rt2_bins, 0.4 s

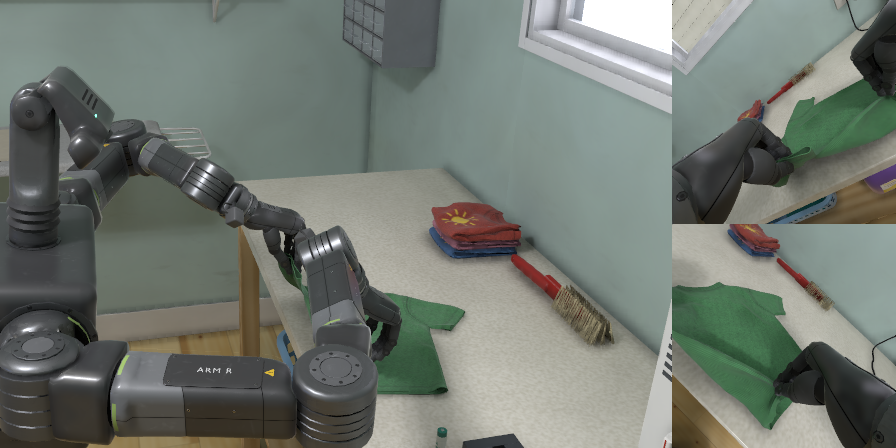R 513 28 920, -9 7 -99, 97 24 -7, 0, tips 14 42 126, 22 48 125, 2 50 127, -12 47 122, -28 49 109. L 446 238 972, 24 1 -97, -97 -3 -24, 0, tips 14 -40 125, 22 -51 126, 4 -50 126, -12 -47 122, -28 -48 110. Base. Camera 131 -1046 1638, 27 88 -40, 96 -28 3

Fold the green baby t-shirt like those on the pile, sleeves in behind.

0 120 119 140 136 118 109 254 128 128 128 128 128 128 128 128 128 128 128 128 128 128 128 127 124 129 127 131 116 254 128 128 128 128 128 128 128 128 128 128 128 128 128 128 128 128 128 128
